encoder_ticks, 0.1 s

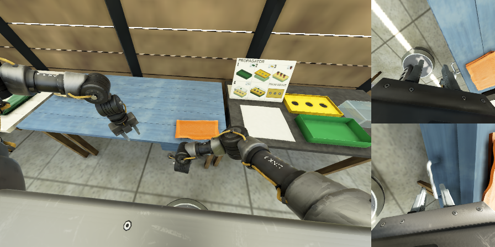R joints 58 -11 -120 73 -56 -60 86, 459 36 736, 59 -2 -81, 81 -3 59, 33. L joints 103 47 -123 119 -60 -1 23, 444 306 973, 0 -9 -100, 70 -71 6, 46. Torso joints 823. Base. Head 5 52. Camera 125 7 1512, 61 5 -79, 9 -100 0
2706,1928,681,2880,1414,1369,3021,33,3224,2583,647,3399,1360,2040,2308,46,823,0,0,2048,2105,2640

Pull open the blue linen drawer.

2699,1930,674,2855,1460,1374,2979,30,3226,2583,648,3400,1359,2041,2309,46,822,0,0,2048,2105,2640
